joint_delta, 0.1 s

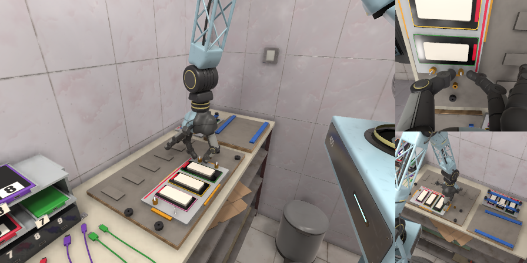R joints 15 36 -5 128 10 16 -19, 527 -166 50, 0 0 -100, 98 -17 0, 23, tips 0 -24 176, 30 124 157, 0 22 178, -30 125 157. Torso joints 480. Camera 309 418 447, 33 -84 -43, -93 -37 1

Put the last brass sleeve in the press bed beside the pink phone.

R498472493504492525499500t500500500i500499501m500500500r500500500
